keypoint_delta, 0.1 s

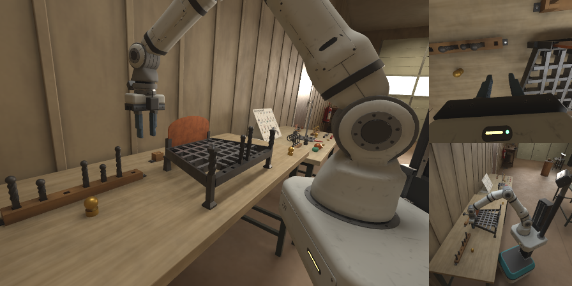R -206 149 625, 1 100 0, 60 0 80, 36. Base. Camera 329, 2 26 97, 100 -7 0

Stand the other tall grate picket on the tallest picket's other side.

R443517496498499499498500499 B500500500
